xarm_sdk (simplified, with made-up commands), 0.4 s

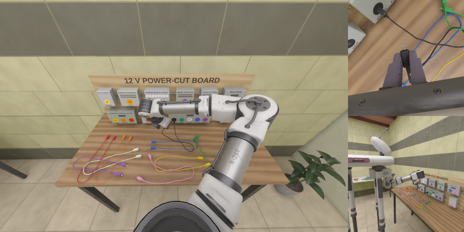R 721 73 970, 44 -28 -86, -54 -84 0, 13. Base. Camera 255 5 1442, 76 4 -65, 6 -100 0
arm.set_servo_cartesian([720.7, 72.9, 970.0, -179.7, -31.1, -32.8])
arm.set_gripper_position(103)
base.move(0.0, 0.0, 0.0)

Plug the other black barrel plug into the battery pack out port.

arm.set_servo_cartesian([750.6, 115.8, 935.8, -179.3, -31.4, -15.3])
arm.set_gripper_position(2)
